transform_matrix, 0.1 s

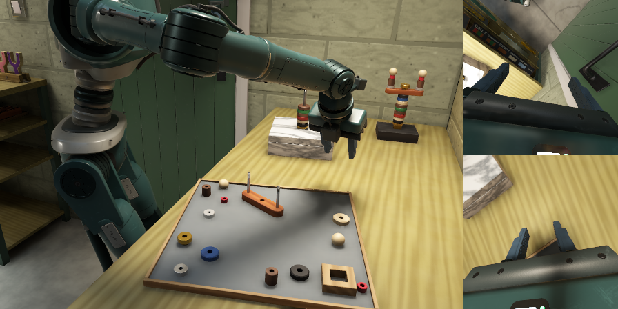R 564 -276 103, 33 38 -86, 76 -65 0, 46. L 330 350 306, 0 0 -100, 0 100 0, 110. Base. Camera 220 -1041 436, 11 91 -40, 99 -12 1
right matrix: 0.563 0.760 0.325 0.564 0.657 -0.650 0.382 -0.276 0.502 -0.001 -0.865 0.103; gripper: 0.046
left matrix: -1.000 -0.001 0.001 0.330 -0.001 1.000 0.000 0.350 -0.001 0.000 -1.000 0.306; gripper: 0.110
base: 0.000 0.000 0.000

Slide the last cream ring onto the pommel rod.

right matrix: 0.665 0.641 0.383 0.551 0.558 -0.767 0.316 -0.327 0.496 0.004 -0.868 0.090
left matrix: -1.000 -0.001 0.000 0.330 -0.001 1.000 0.000 0.350 0.000 0.000 -1.000 0.305
